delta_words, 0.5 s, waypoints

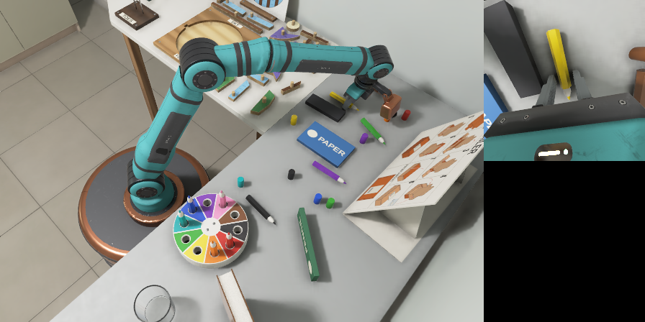R 387 1011 907, -13 98 13, 68 0 73, 33. Base. Camera 1027, -1 84 54, 100 1 0

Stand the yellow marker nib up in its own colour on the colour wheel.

R right 0 tipaway 0 close 19 B500500500
